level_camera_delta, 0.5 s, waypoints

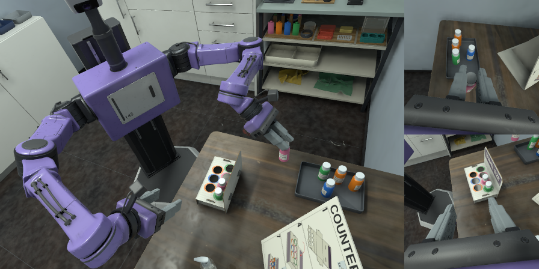R -191 570 298, 39 64 66, 86 0 -51, 60. L 143 597 465, 65 61 -46, -58 0 -82, 21. Base. Camera 777, -13 74 66, 99 17 0

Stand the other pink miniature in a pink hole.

R500500500500500500500 L379502565500481501479 B500500500
